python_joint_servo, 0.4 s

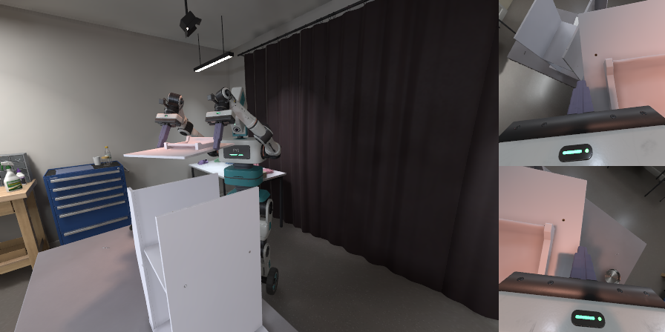R joints 126 12 -91 42 -88 96 28, 650 -163 591, 49 -4 -87, 0 -100 5, 0. L joints 114 6 -56 43 57 -110 -150, 643 149 592, 49 7 -87, 5 -100 -5, 0. Torso joints 401. Base. Camera 1421 628 703, -90 -38 -22, -38 92 -3
right.servo_j([2.191, 0.204, -1.594, 0.726, -1.536, 1.670, 0.492])
right.gripper.move(0.000)
left.servo_j([1.982, 0.113, -0.970, 0.746, 0.989, -1.911, -2.617])
left.gripper.move(0.000)
torso.move(0.401)
base.move(0.000, 0.000, 0.000)

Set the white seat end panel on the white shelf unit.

right.servo_j([2.191, 0.202, -1.566, 0.746, -1.500, 1.648, 0.503])
left.servo_j([1.980, 0.104, -0.944, 0.764, 1.021, -1.891, -2.602])
base.move(-0.005, 0.000, 0.009)
